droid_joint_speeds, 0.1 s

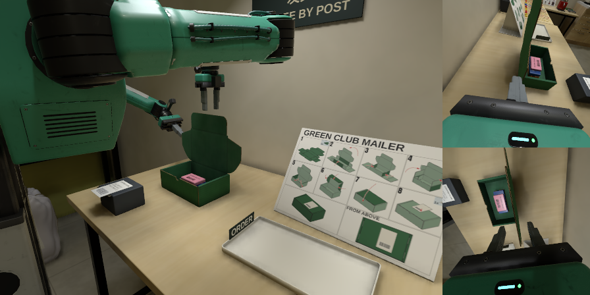R joints 94 0 -88 83 94 -93 -16, 533 139 330, -1 -1 -100, 99 17 -1, 49. L joints 83 78 -112 97 157 -51 -104, 513 368 184, 15 -85 -50, -98 -18 1, 0. Torso joints 729. Base. Camera 16 -663 436, 55 79 -27, 82 -58 -1

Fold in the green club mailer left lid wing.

[0.00, 0.00, 0.00, 0.00, 0.00, 0.00, 0.00, 0.56, 0.00, 0.01, 0.00, 0.01, -0.01, 0.00, 0.01, 1.00, 0.000, 0.000, 0.000, 0.00]
